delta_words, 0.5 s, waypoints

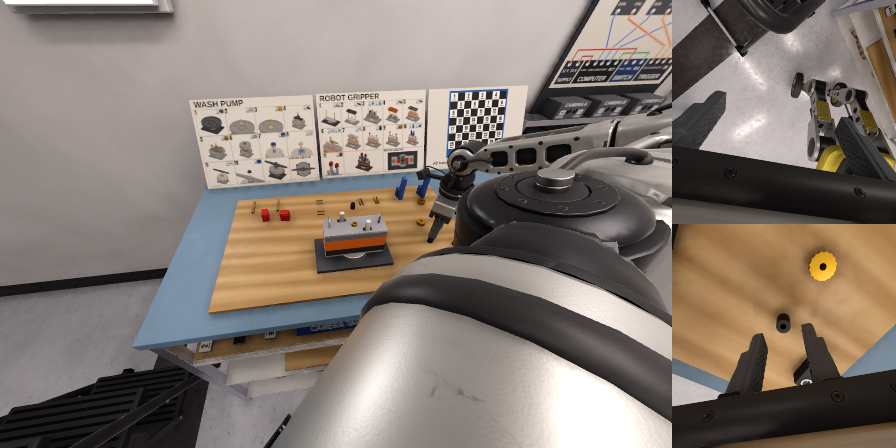R 272 438 422, 0 100 0, 60 0 80, 36. L -423 115 -207, 0 100 0, 63 0 77, 110. Base. Head -51 45. Camera 502, 0 70 71, 100 0 0

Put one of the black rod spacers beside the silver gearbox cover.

R left 2 down 34 tipaway 0 L right 0 B500500500
